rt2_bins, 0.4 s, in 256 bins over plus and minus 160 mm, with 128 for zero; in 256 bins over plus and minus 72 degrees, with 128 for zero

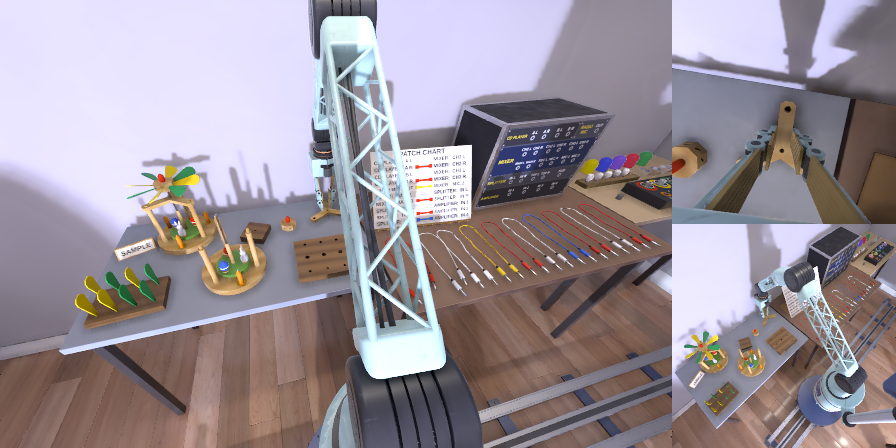R 668 -585 35, 0 0 -100, -59 -81 0, 27. Base. Camera 33 143 722, 48 -60 -64, -78 -62 0

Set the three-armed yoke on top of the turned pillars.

0 136 171 179 127 129 130 229 128 128 128
